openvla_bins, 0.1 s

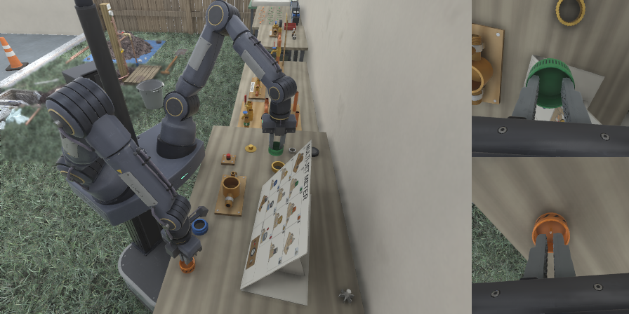R -151 305 831, 1 75 66, 80 39 -46, 7. L 146 -41 999, 1 75 66, 100 -1 -1, 26. Base. Camera 1673, -1 -76 -66

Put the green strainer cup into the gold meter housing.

128 128 128 128 128 128 19 111 132 123 128 147 145 70 128 128 128
